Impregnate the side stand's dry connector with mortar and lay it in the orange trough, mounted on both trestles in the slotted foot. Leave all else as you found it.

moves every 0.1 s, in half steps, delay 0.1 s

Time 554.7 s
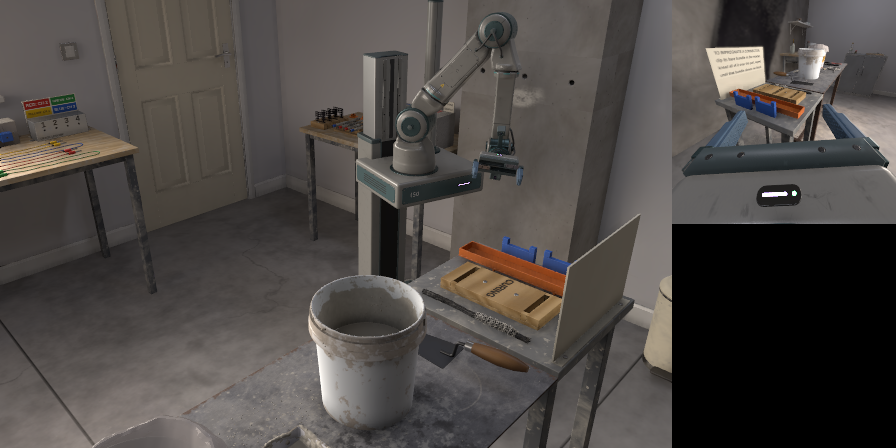C525 R608645624468507406406490532110e620552688

B500500417
B500500415
B500500414
R498500500 B500500413
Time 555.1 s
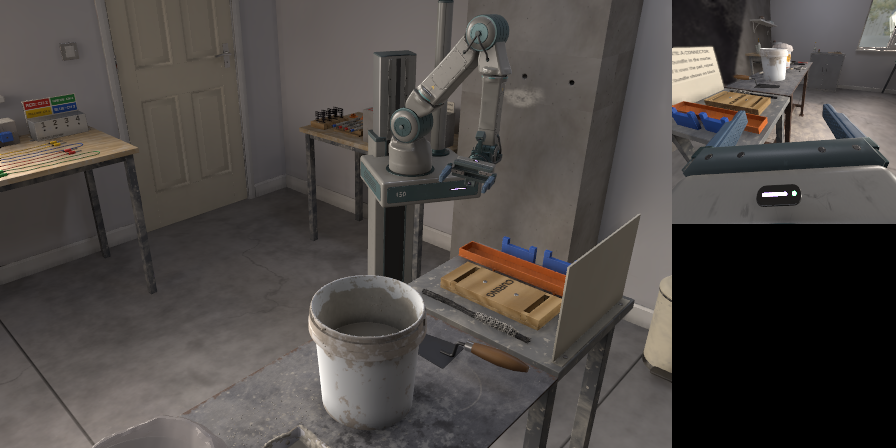C525 R580645616446507416416490554110e607552675

B500500412
B500500412
B500500413
B500500415
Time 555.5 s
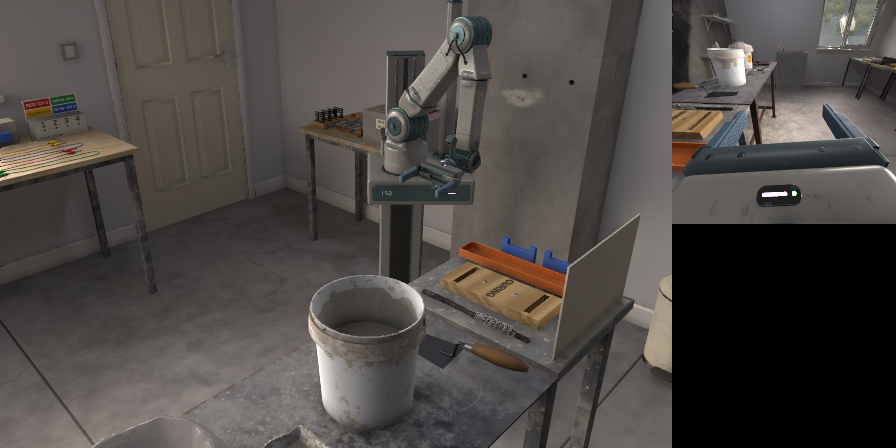C525 R550645615426507433433490573110e591552665

B500500417
B500500419
B500500421
B500500424
